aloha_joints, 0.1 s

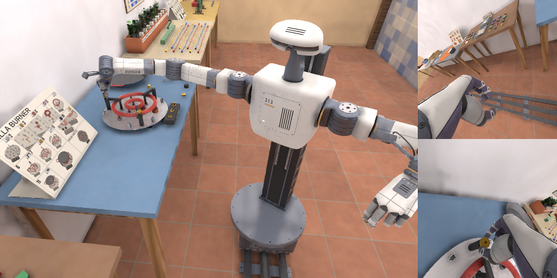R joints 89 86 -78 47 49 -82 64, 330 -885 116, 0 1 -100, -25 -97 0, 11, tips 16 28 124, 15 65 125, 7 43 71, -10 40 63, -21 39 56. L joints 81 95 -53 116 102 -78 5, 420 410 223, 0 -1 -100, -94 34 0, 25, tips 15 -27 124, 24 -67 126, 7 -67 126, -10 -40 66, -21 -40 60. Torso joints 564. Base. Camera 1008 308 819, -62 -47 -63, -59 80 -1
[1.419, 1.659, -0.922, 2.033, 1.776, -1.361, 0.085, 0.26, 0.015, -0.027, 0.124, 0.024, -0.067, 0.126, 0.007, -0.067, 0.126, -0.010, -0.040, 0.066, -0.021, -0.040, 0.060, 1.555, 1.504, -1.353, 0.817, 0.853, -1.436, 1.120, 0.11, 0.016, 0.028, 0.124, 0.015, 0.065, 0.125, 0.007, 0.043, 0.071, -0.010, 0.040, 0.063, -0.021, 0.039, 0.056, 0.564, 0.000, 0.000, 0.000]

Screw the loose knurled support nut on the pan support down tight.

[1.419, 1.659, -0.922, 2.033, 1.776, -1.361, 0.085, 0.26, 0.015, -0.026, 0.125, 0.024, -0.067, 0.126, 0.007, -0.067, 0.126, -0.010, -0.040, 0.066, -0.022, -0.040, 0.059, 1.555, 1.504, -1.353, 0.817, 0.852, -1.437, 1.120, 0.18, 0.015, 0.024, 0.124, 0.016, 0.070, 0.125, 0.007, 0.043, 0.071, -0.010, 0.040, 0.062, -0.021, 0.039, 0.057, 0.564, 0.000, 0.000, 0.000]
